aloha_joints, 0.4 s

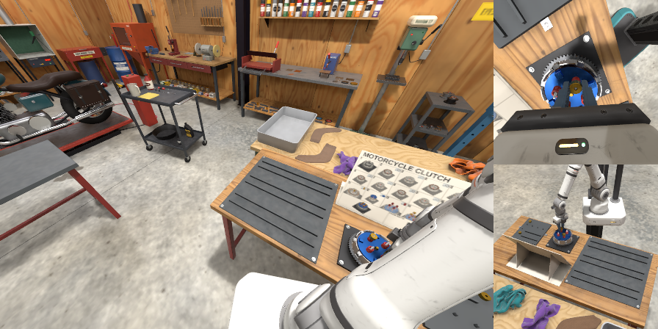R joints 51 20 131 -1 30 -96, 303 -299 952, -1 0 -100, -71 70 1, 23. Torso joints 546. Base. Camera 6 164 1584, 73 12 -68, 17 -99 0
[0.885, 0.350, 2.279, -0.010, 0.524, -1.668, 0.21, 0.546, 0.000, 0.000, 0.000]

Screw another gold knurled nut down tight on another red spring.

[0.888, 0.350, 2.279, 0.000, 0.522, -0.722, 0.00, 0.546, 0.000, 0.000, 0.000]
